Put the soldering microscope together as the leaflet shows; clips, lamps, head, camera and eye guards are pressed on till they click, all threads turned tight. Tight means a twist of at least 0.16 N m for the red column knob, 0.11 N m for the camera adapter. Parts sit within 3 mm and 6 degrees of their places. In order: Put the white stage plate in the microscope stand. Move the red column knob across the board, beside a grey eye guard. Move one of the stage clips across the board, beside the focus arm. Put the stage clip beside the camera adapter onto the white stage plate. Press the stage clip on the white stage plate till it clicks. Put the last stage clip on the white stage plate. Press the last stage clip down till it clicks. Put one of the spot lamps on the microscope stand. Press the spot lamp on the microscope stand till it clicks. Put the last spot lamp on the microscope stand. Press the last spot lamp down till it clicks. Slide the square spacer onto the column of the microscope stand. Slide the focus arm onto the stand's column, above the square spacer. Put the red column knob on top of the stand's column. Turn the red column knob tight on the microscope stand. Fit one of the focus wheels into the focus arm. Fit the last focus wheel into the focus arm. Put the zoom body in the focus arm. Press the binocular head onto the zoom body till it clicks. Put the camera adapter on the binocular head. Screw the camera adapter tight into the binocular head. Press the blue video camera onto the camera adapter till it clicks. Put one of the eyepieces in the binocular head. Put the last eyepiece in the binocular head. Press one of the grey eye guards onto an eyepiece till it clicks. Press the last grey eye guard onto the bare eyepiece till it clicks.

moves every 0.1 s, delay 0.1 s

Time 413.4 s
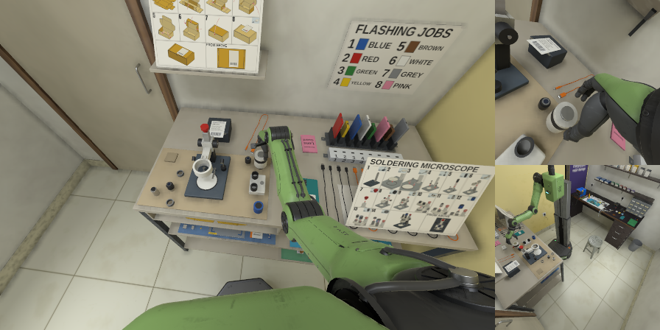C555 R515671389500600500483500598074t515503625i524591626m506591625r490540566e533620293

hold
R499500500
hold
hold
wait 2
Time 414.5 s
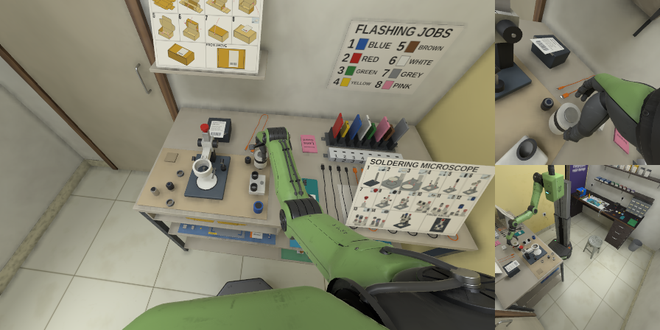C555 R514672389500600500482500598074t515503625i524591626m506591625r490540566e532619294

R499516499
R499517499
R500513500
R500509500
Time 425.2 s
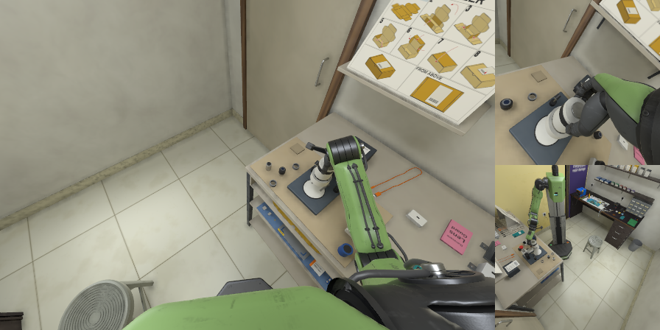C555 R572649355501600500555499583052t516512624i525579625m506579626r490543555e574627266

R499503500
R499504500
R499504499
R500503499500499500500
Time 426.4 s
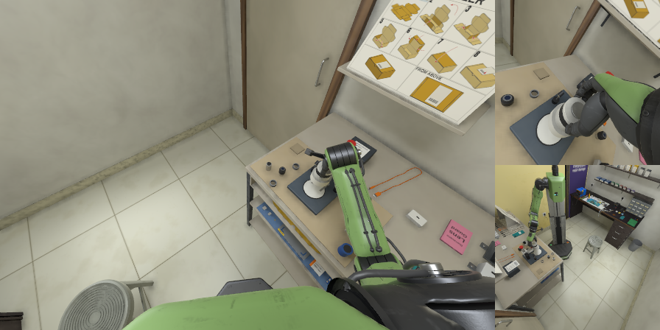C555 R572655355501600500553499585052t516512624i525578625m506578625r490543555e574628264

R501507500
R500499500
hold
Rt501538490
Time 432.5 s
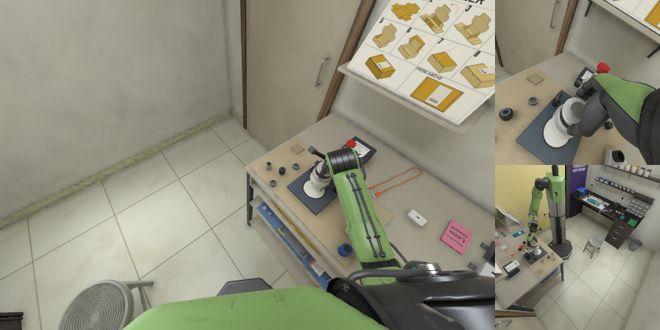C555 R572656355490599509568500574052t513512624i524578626m507579625r490543555e575628261

R500503500499498499500
Rt508538490i497481496
R500501500
hold
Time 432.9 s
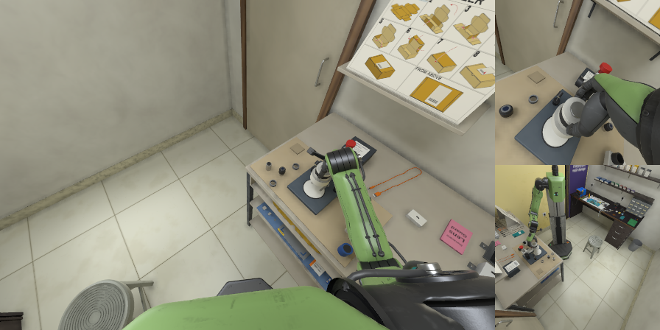C555 R572657355492599508565500576052t514512624i524578626m507579625r490543555e575628262

R500499500500500500500
hold
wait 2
R500498500500500500500
hold
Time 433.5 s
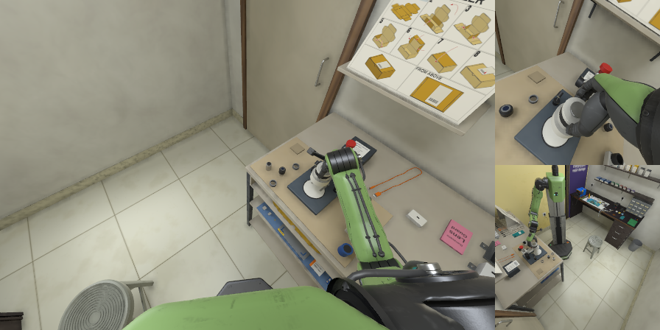C555 R572657355492599508565499576052t515512624i524578626m507579625r490543555e575628261

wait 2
Rt507536491i498482496m499482495
R500500500t504518498i499491499m499491498
Rt500499500i500501500m501500500
Rt500498500i500502500m501502500
Rt500498500i500503500m501503500
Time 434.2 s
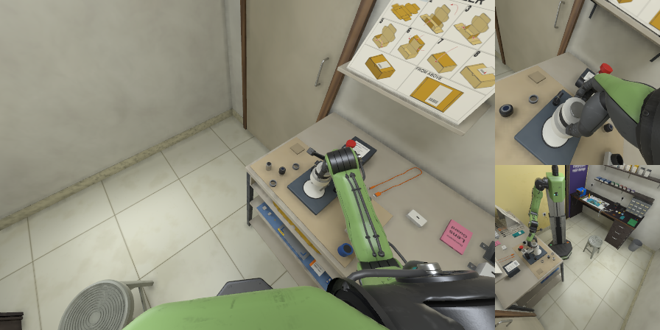C555 R572657355492599508565499576053t515511624i524579626m506579625r490543555e575628262

Rt500497500i500504500m500504500
Rt501493500i500508500m500508500r500499503
Rt501492500i500509500m499509500r500499505
Rt500495500r500499505
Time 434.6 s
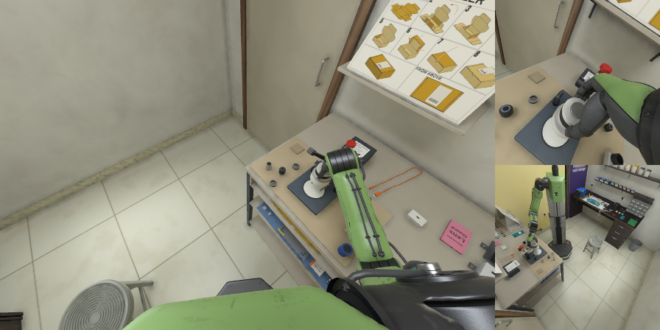C555 R572657355492599508565499576066t515505624i524586626m507586625r490542557e575628262

Rt500499500m500503500r500499506
Rt500501500r500499505
Rr500499505
Rt500501500
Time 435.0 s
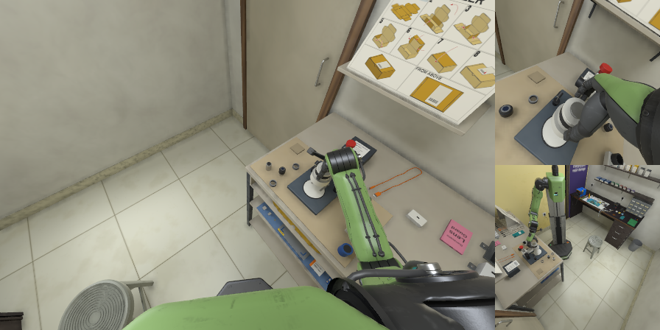C555 R572657355492599508565499576073t515502624i524591626m507591625r490541564e575628262

hold
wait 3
R500500500500501500500
R500501500
hold
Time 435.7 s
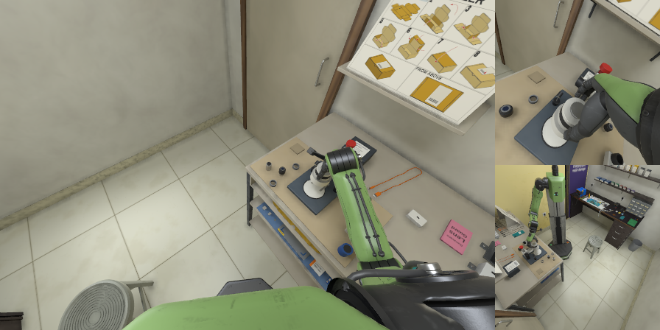C555 R572657355492599508565500576073t515503624i524591626m507591625r490540566e575628262

hold
R500499500
R500492500500502500500
R500485500500503500500
R500480499500504501500
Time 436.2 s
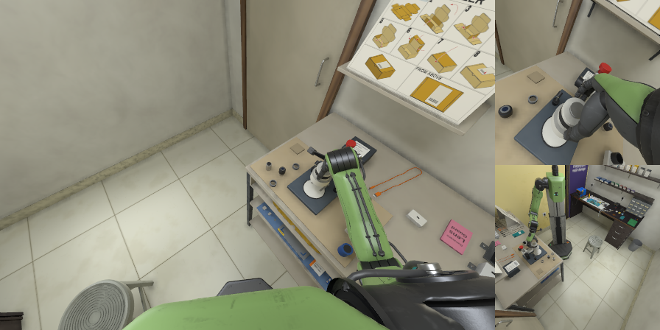C555 R572656355492599508566500575073t515503624i524591626m507591625r490540566e575628262

R500478499500505501500
R500485499
R500495500500501500500
hold
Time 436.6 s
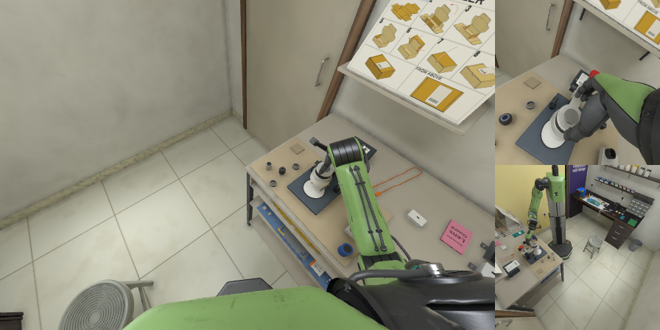C555 R572648355491599509571500571073t515503624i524591626m507591625r490540566e576627265

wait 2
Rt500499500i499502500m499501500r500499501
Rt500494500i498507500m499505500r500498514
Rt500489500i497510500m498510501r499508538
Rt500487499i498512499m498513500r497545553
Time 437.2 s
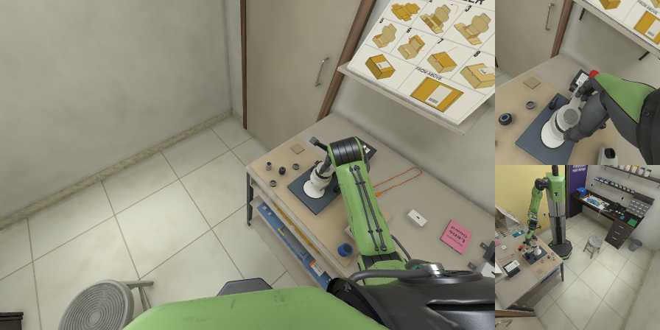C555 R572648355491599508571500571080t515499624i523595626m506593625r490538574e576627265

Rt500491498i499508498m498511499r498561542
Rm499506499r499553518
Rr500528501
Rt500499500r500514498
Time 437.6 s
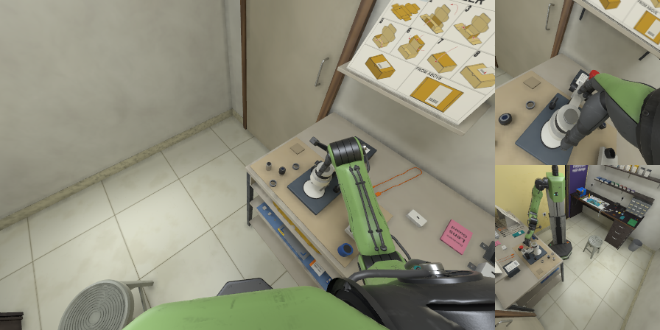C555 R572648355491599508571500571096t515489623i521605624m504605625r488593624e576627265

hold
Rr500504499
hold
R500500499t500504501i499492501m500495500r500496500
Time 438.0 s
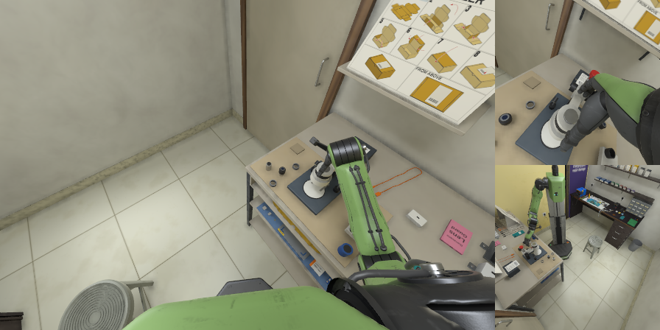C555 R572648355491599508571500571096t515488623i522605624m504606625r488607622e576627265

R501502498499503501500r500495500
R503505496499506502500t500505501m500494500
R505508494499508503500t500504501i500498501m500499500r500494500
R507511491499511503500t500511502i500494501m500497500
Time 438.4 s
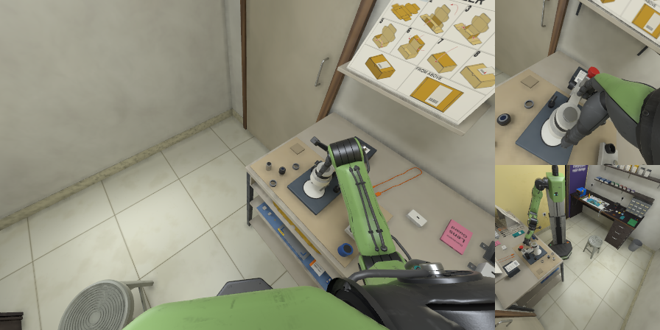C555 R573649353490599508574502567092t515493624i521598625m504600625r488602622e576627265

R509512489498514504500t500503500i500500501m500497500r500498500
R511513487498516504500t500508501i500496500r500499500
R511514486499516504500t500515501i500492501m500494500
R511514486499516503500t500497499i500502499m500499500
